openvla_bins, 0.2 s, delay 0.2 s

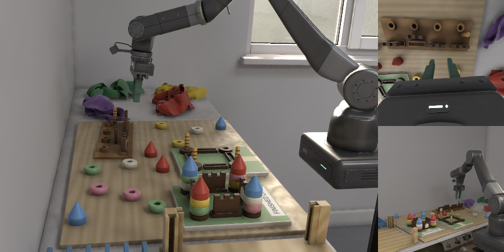R -173 -95 1497, -15 95 28, -22 -31 92, 32. Base. Camera 1339, 4 -95 -31

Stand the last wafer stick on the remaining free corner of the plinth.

108 128 147 128 130 130 73 128 128 128
